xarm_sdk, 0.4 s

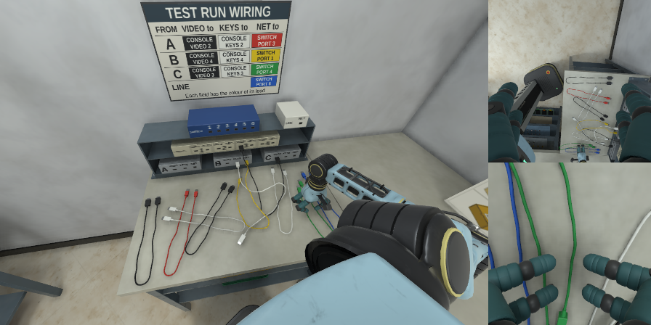R 251 -478 23, -8 3 -100, 43 90 0, 24, tips 19 -20 109, 19 20 109, -19 21 109, -19 -20 109. L 500 277 574, 0 0 -100, 91 -43 0, 112, tips 19 66 131, 19 -66 131, -19 -66 131, -19 66 131. Base. Head -38 45. Camera 116 -51 648, 56 -44 -71, -62 -79 0
right.set_servo_cartesian([251.0, -478.1, 22.6, -179.9, -4.8, 154.8])
right.set_gripper_position(184)
right.move_thumb(18.6, -20.1, 108.9)
right.move_index(18.6, 20.2, 109.1)
right.move_middle(-18.6, 20.5, 109.3)
right.move_ring(-18.6, -19.9, 109.4)
left.set_servo_cartesian([499.8, 276.5, 574.1, 180.0, 0.2, 64.8])
left.set_gripper_position(850)
left.move_thumb(18.6, 66.1, 131.1)
left.move_index(18.6, -66.1, 131.0)
left.move_middle(-18.6, -66.1, 131.0)
left.move_ring(-18.6, 66.1, 131.0)
base.move(0.0, 0.0, 0.0)
head.move(-38.1, 45.0)

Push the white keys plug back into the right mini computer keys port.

right.set_servo_cartesian([264.3, -484.4, 63.8, -179.7, -4.6, 154.5])
right.set_gripper_position(183)
right.move_thumb(18.6, -20.5, 109.3)
right.move_index(18.6, 19.8, 109.2)
right.move_middle(-18.6, 21.0, 109.4)
right.move_ring(-18.6, -19.8, 109.5)
left.set_servo_cartesian([500.0, 276.4, 573.9, 180.0, 0.2, 64.8])
